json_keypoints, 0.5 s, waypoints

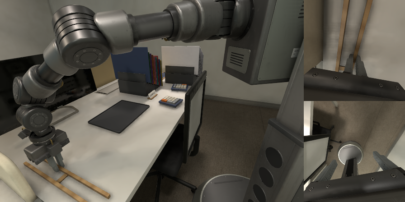R 351 -163 1034, 0 0 -100, 0 -100 0, 110. L -30 817 764, 0 0 -100, 85 -53 0, 9. Camera -436 486 1184, 90 -4 -43, -7 -100 -6
{"right": {"points": [351.1, -162.6, 1153.8, 351.0, -97.6, 1033.8, 351.0, -227.6, 1033.8]}, "left": {"points": [-30.6, 817.4, 884.2, -17.7, 809.6, 764.3, -42.5, 825.2, 764.2]}}

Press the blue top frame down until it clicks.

{"right": {"points": [351.1, -162.9, 1153.8, 351.0, -97.9, 1033.8, 351.1, -227.9, 1033.8]}, "left": {"points": [-30.0, 817.2, 884.4, -11.9, 805.8, 764.3, -48.7, 828.6, 764.4]}}
